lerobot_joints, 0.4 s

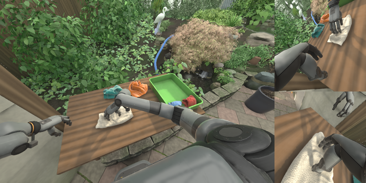R joints 35 26 -51 91 67 -62 -41, 504 29 31, 0 1 -100, 0 100 1, 67, tips 17 6 124, 27 89 125, 6 91 125, -17 93 121. L joints 104 95 -147 123 71 -4 12, 472 321 124, 0 0 -100, -76 65 0, 50, tips 17 -13 123, 27 -80 125, 6 -80 125, -16 -80 121. Torso joints 707. Base. Camera 125 -26 681, 64 -23 -73, -33 -94 0
{"right_j1.pos": 34.6, "right_j2.pos": 26.3, "right_j3.pos": -51.3, "right_j4.pos": 90.7, "right_j5.pos": 67.1, "right_j6.pos": -61.6, "right_j7.pos": -41.4, "right_grip.pos": 70, "right_thumb_x.pos": 16.7, "right_thumb_y.pos": 6.1, "right_thumb_z.pos": 124.3, "right_index_x.pos": 27.4, "right_index_y.pos": 88.7, "right_index_z.pos": 125.1, "right_middle_x.pos": 5.6, "right_middle_y.pos": 91.2, "right_middle_z.pos": 124.7, "right_ring_x.pos": -16.7, "right_ring_y.pos": 93.2, "right_ring_z.pos": 121.2, "left_j1.pos": 104.0, "left_j2.pos": 94.8, "left_j3.pos": -146.8, "left_j4.pos": 123.2, "left_j5.pos": 70.7, "left_j6.pos": -3.6, "left_j7.pos": 11.8, "left_grip.pos": 52, "left_thumb_x.pos": 16.9, "left_thumb_y.pos": -13.5, "left_thumb_z.pos": 123.3, "left_index_x.pos": 26.5, "left_index_y.pos": -79.5, "left_index_z.pos": 124.8, "left_middle_x.pos": 5.6, "left_middle_y.pos": -79.9, "left_middle_z.pos": 124.6, "left_ring_x.pos": -15.5, "left_ring_y.pos": -80.1, "left_ring_z.pos": 121.3, "t1.pos": 706.8, "forward.pos": 0.0, "left.pos": 0.0, "turn_left.pos": 0.0}

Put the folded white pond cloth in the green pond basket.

{"right_j1.pos": 34.3, "right_j2.pos": 25.8, "right_j3.pos": -51.7, "right_j4.pos": 89.2, "right_j5.pos": 67.0, "right_j6.pos": -60.6, "right_j7.pos": -42.6, "right_grip.pos": 80, "right_thumb_x.pos": 16.7, "right_thumb_y.pos": 0.1, "right_thumb_z.pos": 124.0, "right_index_x.pos": 27.6, "right_index_y.pos": 92.8, "right_index_z.pos": 125.0, "right_middle_x.pos": 5.6, "right_middle_y.pos": 93.6, "right_middle_z.pos": 124.7, "right_ring_x.pos": -17.0, "right_ring_y.pos": 92.7, "right_ring_z.pos": 121.3, "left_j1.pos": 104.0, "left_j2.pos": 94.7, "left_j3.pos": -146.8, "left_j4.pos": 123.2, "left_j5.pos": 70.8, "left_j6.pos": -3.5, "left_j7.pos": 11.8, "left_grip.pos": 52, "left_thumb_x.pos": 17.1, "left_thumb_y.pos": -13.1, "left_thumb_z.pos": 123.0, "left_index_x.pos": 26.7, "left_index_y.pos": -80.0, "left_index_z.pos": 124.7, "left_middle_x.pos": 5.6, "left_middle_y.pos": -80.3, "left_middle_z.pos": 124.1, "left_ring_x.pos": -15.5, "left_ring_y.pos": -80.3, "left_ring_z.pos": 121.3, "t1.pos": 706.8, "forward.pos": 0.0, "left.pos": 0.0, "turn_left.pos": 0.0}
